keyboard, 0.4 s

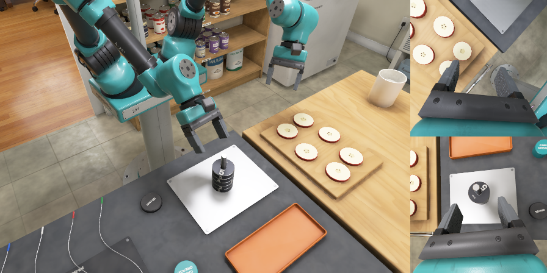R 14 543 527, 44 74 -51, -76 0 -65, 72. L 234 515 744, -21 84 -51, -93 0 38, 72. Camera 676, 0 71 71, 100 0 0

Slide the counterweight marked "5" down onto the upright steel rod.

R> a35 r47 w40
